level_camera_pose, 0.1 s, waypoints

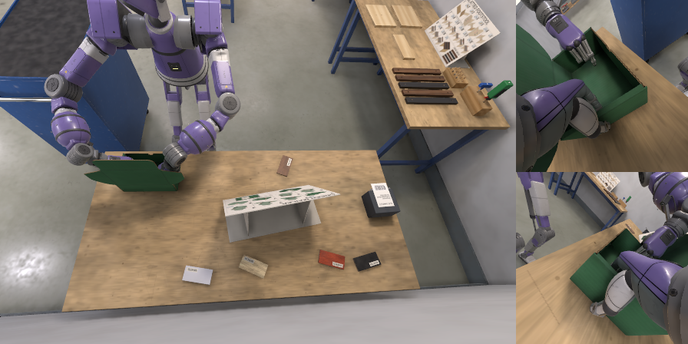R -514 1022 488, 8 99 -9, 97 -5 25, 31, tips 15 15 125, 15 78 125, 6 44 74, -10 40 67. L -305 1002 466, 26 97 1, 96 -26 6, 3, tips 16 -33 123, 17 -57 123, 6 -45 64, -10 -44 58. Base. Camera 1039, 7 89 45, 100 -8 0
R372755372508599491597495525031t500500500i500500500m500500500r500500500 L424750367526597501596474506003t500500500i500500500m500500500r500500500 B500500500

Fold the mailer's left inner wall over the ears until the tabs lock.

R372758373510599492597492525015t500506500m501499500r500499500 L424747366512599501599488507000t501483494i501508497m500500499r500501499
